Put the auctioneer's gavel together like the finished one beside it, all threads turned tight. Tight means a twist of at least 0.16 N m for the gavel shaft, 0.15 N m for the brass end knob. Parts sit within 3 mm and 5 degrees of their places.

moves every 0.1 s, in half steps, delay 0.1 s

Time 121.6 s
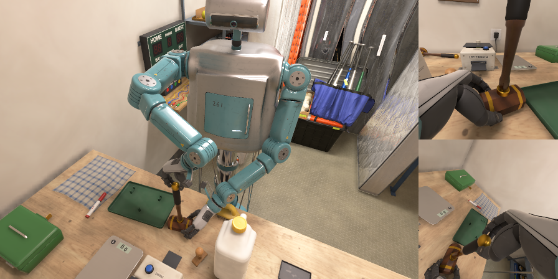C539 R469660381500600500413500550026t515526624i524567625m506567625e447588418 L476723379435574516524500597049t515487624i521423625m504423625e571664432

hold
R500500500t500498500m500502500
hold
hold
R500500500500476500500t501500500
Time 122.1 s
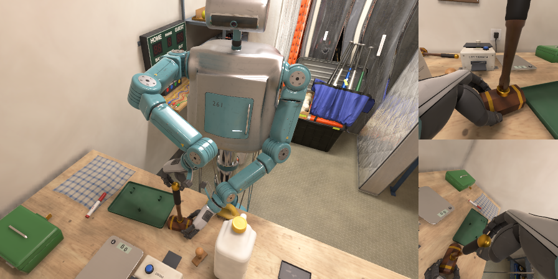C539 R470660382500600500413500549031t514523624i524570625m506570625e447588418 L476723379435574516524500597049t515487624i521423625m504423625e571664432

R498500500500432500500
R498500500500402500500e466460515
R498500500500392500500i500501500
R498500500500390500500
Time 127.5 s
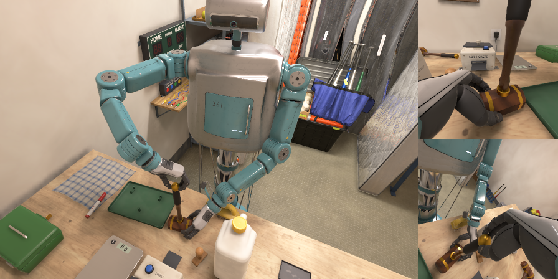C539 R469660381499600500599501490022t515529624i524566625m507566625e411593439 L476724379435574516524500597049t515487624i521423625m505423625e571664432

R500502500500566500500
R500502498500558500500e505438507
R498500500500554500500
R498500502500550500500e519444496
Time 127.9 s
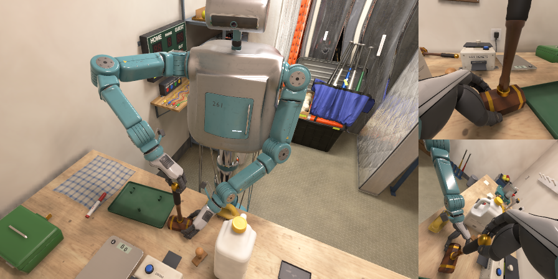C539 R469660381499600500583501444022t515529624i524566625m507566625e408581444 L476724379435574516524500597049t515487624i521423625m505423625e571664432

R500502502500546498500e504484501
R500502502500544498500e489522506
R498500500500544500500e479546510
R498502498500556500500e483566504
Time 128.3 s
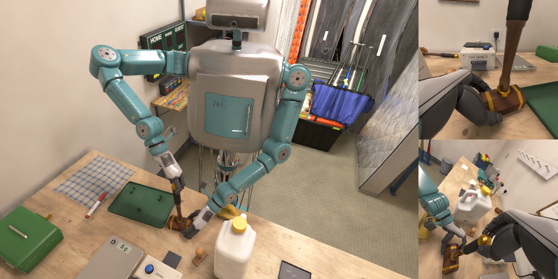C539 R469660382500600500554500416022t515529624i524566625m507566625e409576444 L476724379435574516524500597049t515487624i521423625m505423625e571664432

R498502498500582500500
R498500500500602500500
R500500498500610502500
R500502498500612502500
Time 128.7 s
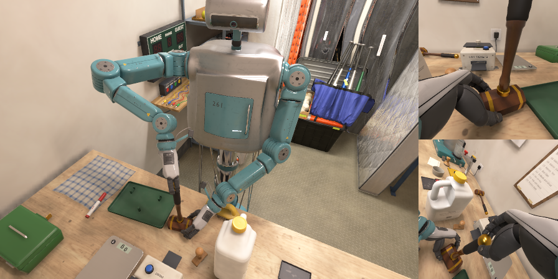C539 R469660382500600501501501400022t515529624i524566625m507566625e409588442 L476723379435574516524500597049t515487624i521423625m505423625e571664432

R500502500500612500500e576518435
R500500502500612500500e581510440
R498500500500610502500e583510447
R500502500502610502500e582488454
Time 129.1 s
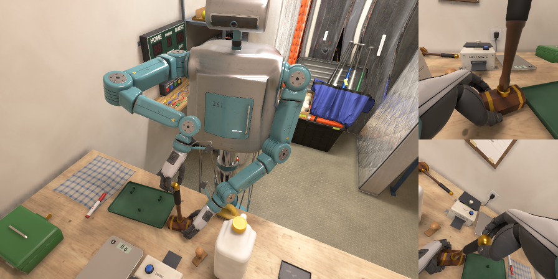C539 R469660382501600500434501425022t515528624i524565625m507566625e424592428 L476724379435574516524500597049t515487624i521423625m505423625e571664432

R500500500502610502500e575486465
R498500500500610502500t502512498i500496499e565500473
R498502500500610500500e562486479
R500500500500594500500t501507498i500498499m499497499e551484484
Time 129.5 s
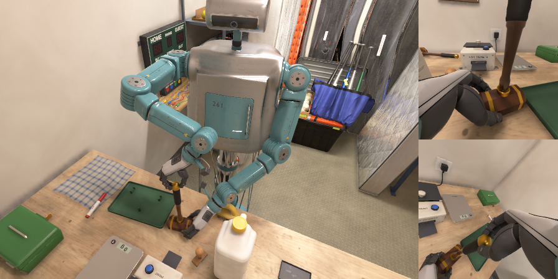C539 R469660382500600500400500508022t515528624i524565625m507565625e440591420 L476724379435574516524500597049t515487624i521423625m505423625e571664432

R500500498500552502500t500501499i499500500m500499500
Rt500499500i499501500m500501500
Rt500499500i499502500m500502500
Rt500498500i500502500m500502500
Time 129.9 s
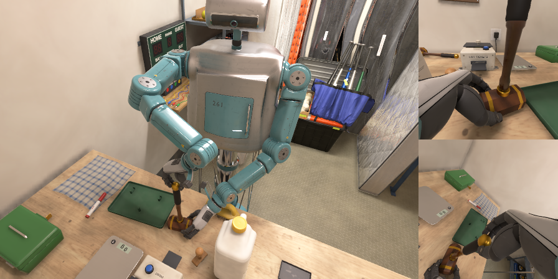C539 R470660382500600500413499550024t515527624i524566625m506566625e447589418 L476724379435574516524500597049t515487624i521423625m505423625e571663432

Rt500498500i500503500m500503500
Rt500498500 Lt502464491m500513497
hold
R498500500498482500500m500501500
R498500500498440500500i500501500
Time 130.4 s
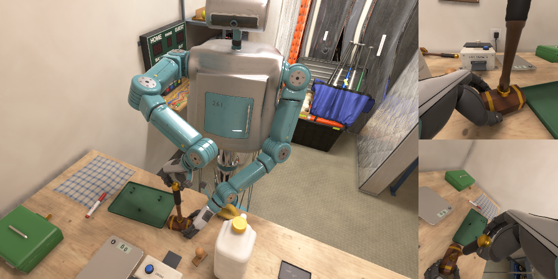C539 R470660382500600500413499550030t515524624i523569625m506570625e446589418 L476724379435574516524500597049t515487624i521423625m505423625e571663432

R498500500500406500500e468462514
R498500500502392500500
R498500500502390500500
R498500500500390498500e438468531
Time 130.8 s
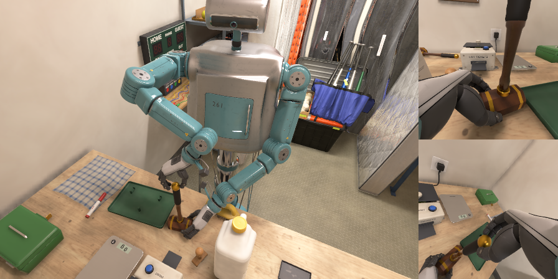C539 R469660382500600500400500502031t515524624i523570625m506570625e440583420 L476724379435574516524500597049t515487624i521423625m505423625e571665432

R498500502500390498500t500499500
R500500500500392500500e431472544
R500500500500392500500
R500500500500390500500
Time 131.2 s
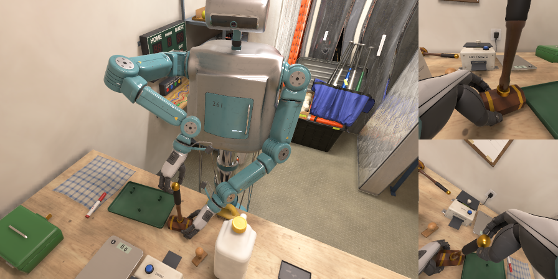C539 R469660382500600500431500427032t515523624i523570625m506570625e426577429 L476724379435574516524500597049t515487624i521423625m505422625e571664432

R498500500500390498500e423510563
R497500497500390498500
R497502495500404500500e479478530
R499500494500438500500
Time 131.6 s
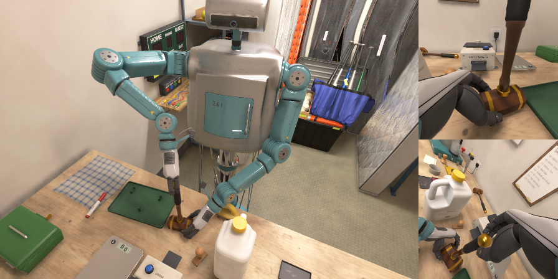C539 R469660382500600501507501400032t515523624i523570625m506570625e412576441 L476724379435574516524500597049t515487624i521423625m505422625e571664432

R501498496500466498500
R500500498500476498500
R498500498500476500500
R500500500500476500500
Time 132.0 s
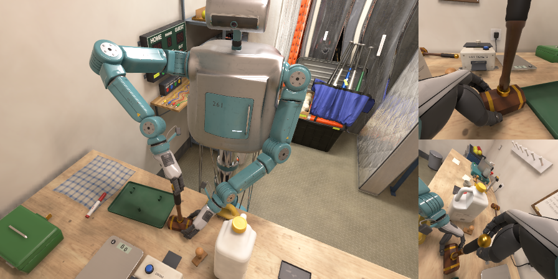C539 R469660382500600500550500414032t515523624i523570625m506570625e413570442 L476724379435574516524500597049t515487624i521423625m505422625e571664432

R498500498500478500500e527472490
R498500498500478500500e505496497
R500500498500476500500
R500502500500472500500
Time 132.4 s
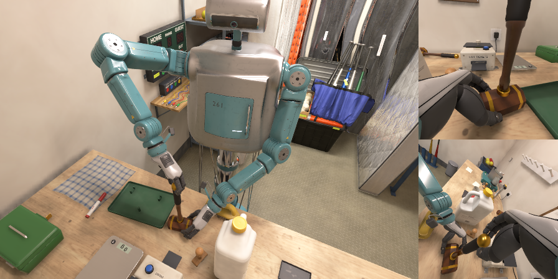C539 R469660381500600500564500424032t515523624i523570625m506570625e417565440 L476724379435574516524500597049t515487624i521423625m505422625e571664432

R500502500500458500500e447598519
R500500498500444500500e458614513
R498500500500436500500e479600502
R498500500500424500500
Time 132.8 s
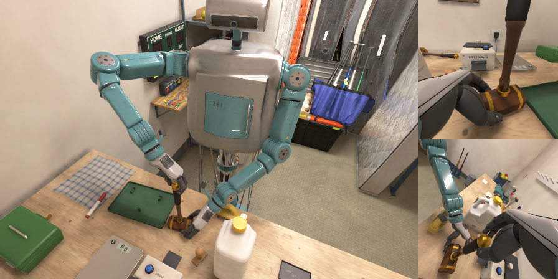C539 R469660381500600500584500446032t515523624i523570625m506570625e408584444 L476724379435574516524500597049t515487624i521423625m505423625e571664432

R500500498500406500500
R502500498500392500500
R502500498500388500500
R502500498498388500500e591510430
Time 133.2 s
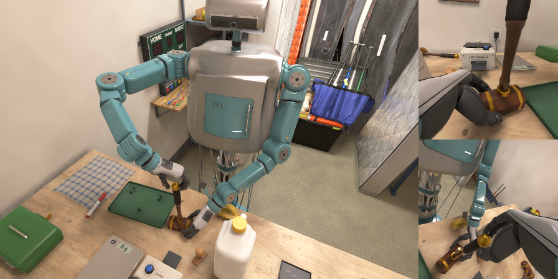C539 R469660381500600500600500510032t515523624i523570625m506570625e414597436 L476724379435574516524500597049t515487624i521423625m505423625e571665432

R502502500500388502500
R500500500499388504500e603492443
R500502500499388504500
R500498498497388503500e583486469
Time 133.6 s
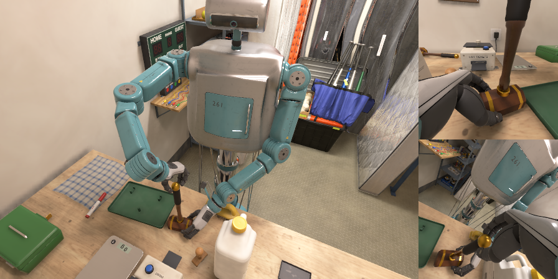C539 R469661381501600500560499580032t515523624i523570625m506570625e433599423 L476724379435574516524500597049t515487624i521423625m505423625e571664432

R500500500497390503500
R498498500499418504500
R498500500500462502500
R498500498
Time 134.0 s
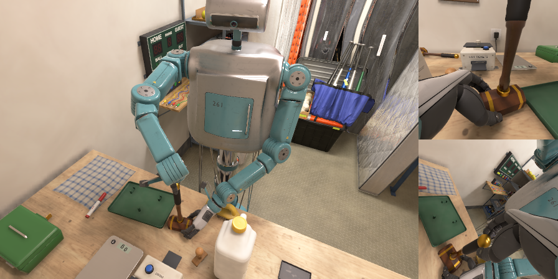C539 R470660382500600500490500599032t515523624i523570625m506570625e447597418 L476724379435574516524500597049t515487624i521423625m505422625e571664432

hold
hold
Rt500505500i500496500m500495500
hold
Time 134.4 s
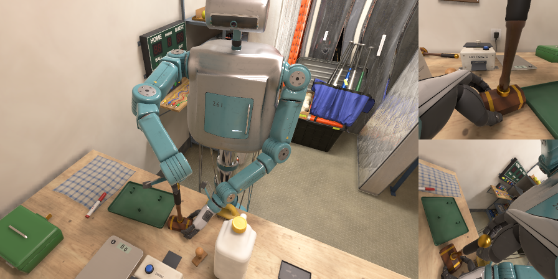C539 R469660381500600500485500599032t515523624i523570625m506570625e447597418 L476724379435574516524500597049t515487624i521423625m505423625e571664432

Ri500496500
Ri500499500
Rt501511497i500496499m500495498
Rt502519494i499492497m499491496
R500500500500528500500
R498500500500572500500i499492498m500490496e470506508
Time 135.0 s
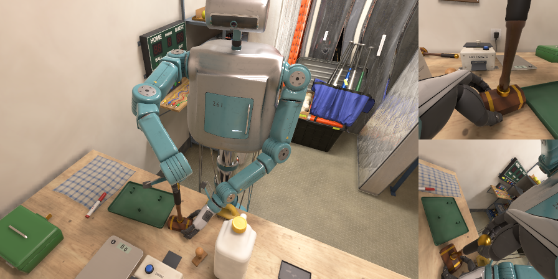C539 R469660381500600500486500599022t515529624i524566625m506566625e447597418 L476724379435574516524500597049t515487624i521423625m505423625e571664432

R498500498500602500500t501516496m500491497
R498500498500610500500e427502527
R498500500500610500500
R498500500500610498500t501514496i499493498
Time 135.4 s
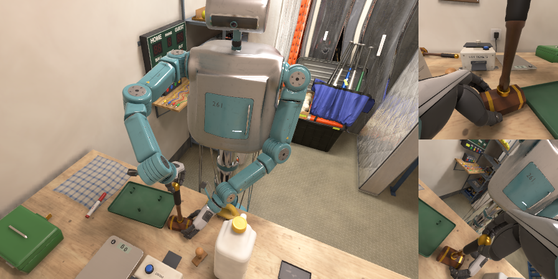C539 R469660381499600500549501587021t515529624i524565625m506566625e436598421 L476724379435574516524500597049t515487624i521423625m505423625e571664432

R498500500500610498500t502512497i499494499m500493498e403492559
R498500500500610500500t502511497i499495499
R498500500498612500500t501509497e417478568
R498500500498612500500t501508498i499496499m500495498
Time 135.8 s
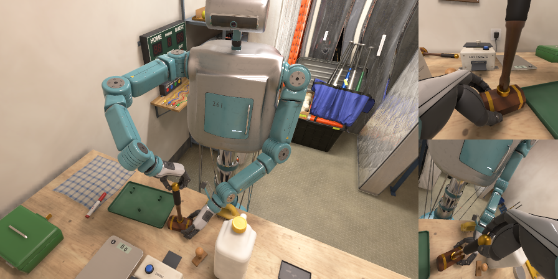C539 R469660381499600500594501533022t515529624i524566625m506566625e417597433 L476724379435574516524500597049t515487624i521423625m505423625e571664432

R498500502498596498500t501507498e452458549
R498500502498574498500
R500500500498560500500t501508498m500494498e497438512
R500500500500556500500t501509498
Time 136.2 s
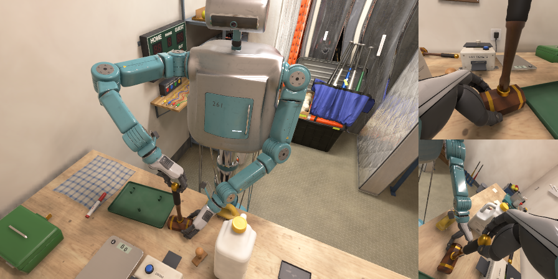C539 R469660381500600500591501459022t515529624i524566625m506566625e407588444 L476723379435574516524500597049t516487624i521423625m505423625e571664432

R498500502500552500500t501510498i499495499
R500500502500548500500e513458499
R500500502502546498500e495502505
R500500500500546498500t500509498e481536510
